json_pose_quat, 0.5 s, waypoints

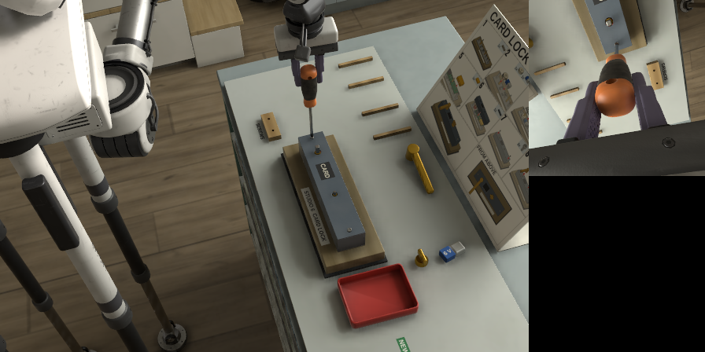R 608 42 1121, 0 1 -100, -100 10 0, 31. Base. Camera 374 -911 2013, 8 64 -77, 97 -24 -10
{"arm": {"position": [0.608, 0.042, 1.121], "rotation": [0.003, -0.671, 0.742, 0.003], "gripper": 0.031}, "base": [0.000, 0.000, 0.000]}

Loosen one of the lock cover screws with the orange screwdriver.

{"arm": {"position": [0.608, 0.041, 1.128], "rotation": [0.002, -0.346, 0.938, 0.004], "gripper": 0.023}, "base": [-0.001, 0.000, 0.000]}
